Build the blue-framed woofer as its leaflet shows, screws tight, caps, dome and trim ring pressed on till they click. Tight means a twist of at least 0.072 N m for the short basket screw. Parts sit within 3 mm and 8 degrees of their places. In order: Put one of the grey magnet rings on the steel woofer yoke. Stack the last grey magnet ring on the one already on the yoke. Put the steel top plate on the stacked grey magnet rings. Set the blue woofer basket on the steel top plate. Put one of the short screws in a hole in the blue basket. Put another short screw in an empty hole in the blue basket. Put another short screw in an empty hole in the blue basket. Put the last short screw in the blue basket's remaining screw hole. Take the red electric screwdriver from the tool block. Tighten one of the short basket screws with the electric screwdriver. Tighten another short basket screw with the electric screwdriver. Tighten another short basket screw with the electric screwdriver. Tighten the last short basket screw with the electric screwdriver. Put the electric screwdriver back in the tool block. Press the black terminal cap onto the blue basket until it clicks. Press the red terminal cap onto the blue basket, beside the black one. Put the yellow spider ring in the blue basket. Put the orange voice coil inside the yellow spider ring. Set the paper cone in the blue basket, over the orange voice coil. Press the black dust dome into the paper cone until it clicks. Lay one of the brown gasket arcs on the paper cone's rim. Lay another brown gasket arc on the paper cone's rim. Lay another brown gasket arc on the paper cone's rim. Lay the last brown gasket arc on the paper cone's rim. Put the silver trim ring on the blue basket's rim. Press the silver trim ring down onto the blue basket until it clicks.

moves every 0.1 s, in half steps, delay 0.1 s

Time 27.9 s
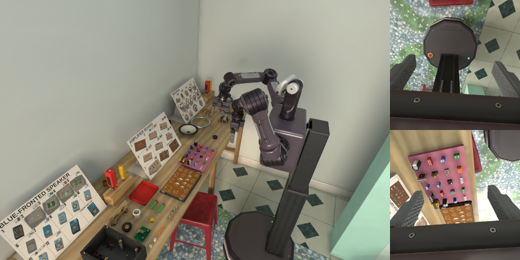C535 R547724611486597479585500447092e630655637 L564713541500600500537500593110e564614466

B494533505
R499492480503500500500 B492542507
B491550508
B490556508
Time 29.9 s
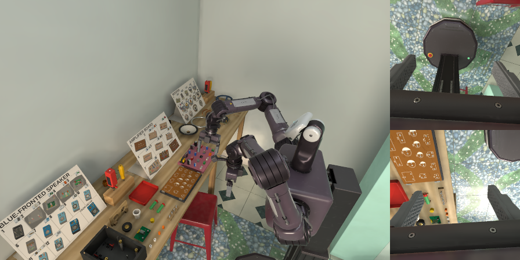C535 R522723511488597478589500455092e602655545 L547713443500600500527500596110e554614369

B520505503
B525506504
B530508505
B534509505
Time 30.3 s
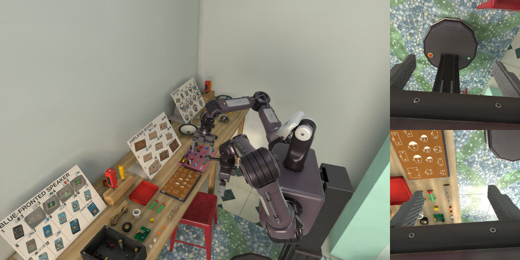C535 R512724511489597478590500456092e592655545 L538713443500600500526500597110e546614368

B537510506
B541511507
B545511508
B548512508
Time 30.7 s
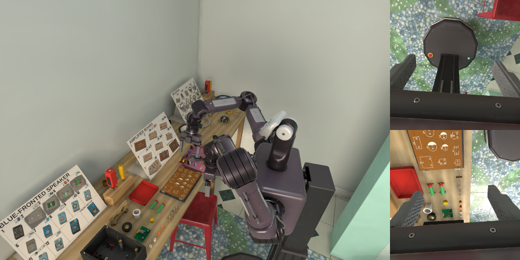C535 R494724509489597477591500458092e573655545 L521713442500600500524500597110e530614367

B550513508
B551513508
B552513508
B553514509
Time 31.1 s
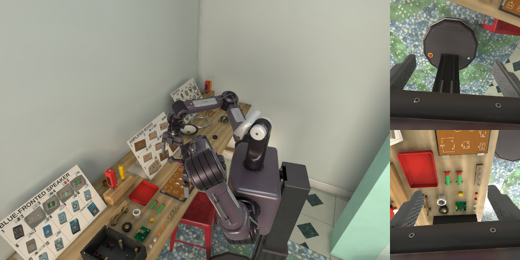C535 R469724506490597477592500460092e547655544 L497713440500600500522500598110e509614366

B553514509
B552513509
B551513508
B549513508
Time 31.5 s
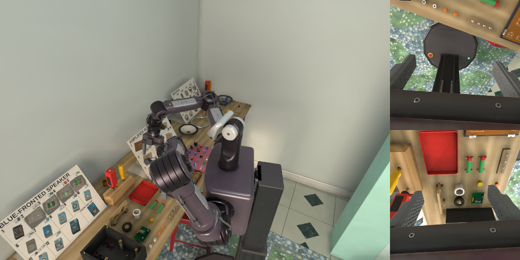C535 R442724503490597477593500463092e520655543 L472713437500600500519500598110e486614363

B547512508
B544511507
B540510506
B537510506
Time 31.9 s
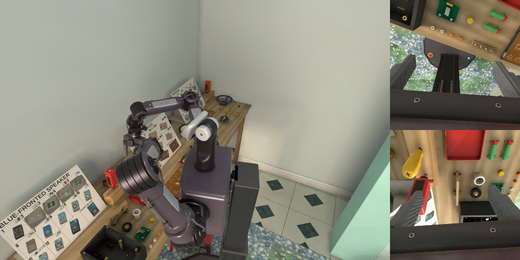C535 R419724499491597477594500465092e495655541 L450713434500600500517500599110e466614360

B533509506
B528507505
B523506504
B518505503
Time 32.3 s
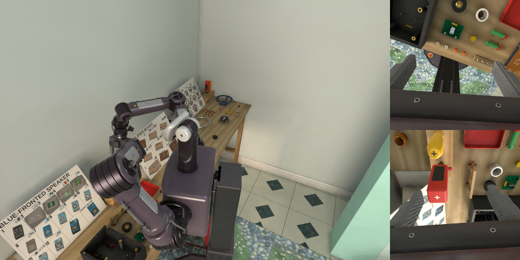C535 R402724496491597476594500466092e478655539 L434713431500600500515500599110e451614358

B513503502
B508501501
hold
hold
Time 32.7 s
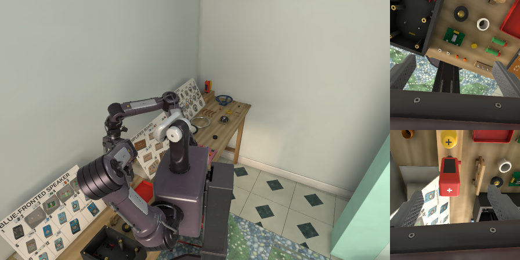C535 R395724494491597476594500467092e471655538 L428713430500600500515500599110e445614357

hold
hold
hold
hold
